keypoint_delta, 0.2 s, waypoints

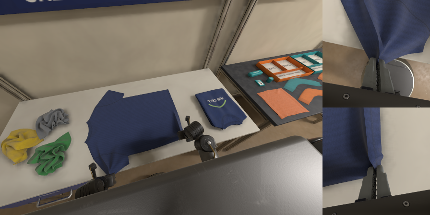R 147 734 295, -7 97 25, 96 0 26, 4. L -283 735 63, -9 94 32, 96 0 26, 4. Base. Head -14 54. Camera 1601, 0 81 58, 100 0 0

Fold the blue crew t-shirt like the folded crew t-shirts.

R500500500505500501496500498 L500500500496500498505500501 B500500500
